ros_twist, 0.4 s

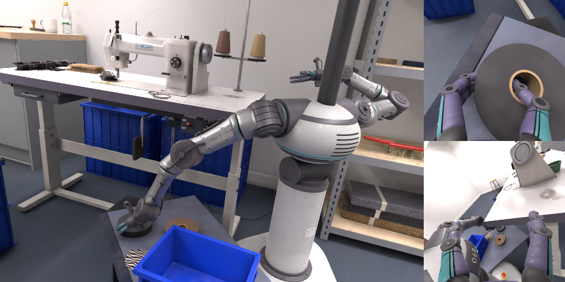R 230 -106 558, 34 93 -13, 85 -36 -38, 83, tips 0 -50 96, 8 49 97, -8 49 97. L 262 509 17, 61 26 -74, 39 -92 0, 39, tips 0 27 96, 8 -23 96, -8 -23 96. Camera -613 676 673, 83 -45 -34, -44 -89 9

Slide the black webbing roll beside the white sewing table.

right_twist: {linear: {x: 0.012, y: 0.005, z: -0.016}, angular: {x: -0.11, y: 0.01, z: 0.00}}
right_gripper: {position: 0.080}
right_thumb: {thumb_x: 0.000, thumb_y: 0.012, thumb_z: 0.000}
right_index: {index_x: 0.000, index_y: -0.012, index_z: 0.000}
right_middle: {middle_x: 0.000, middle_y: -0.012, middle_z: 0.000}
left_twist: {linear: {x: 0.008, y: -0.007, z: -0.001}, angular: {x: 0.00, y: 0.00, z: -0.04}}
left_gripper: {position: 0.019}
left_thumb: {thumb_x: 0.000, thumb_y: -0.042, thumb_z: -0.013}
left_index: {index_x: 0.000, index_y: 0.036, index_z: -0.010}
left_middle: {middle_x: 0.000, middle_y: 0.036, middle_z: -0.010}
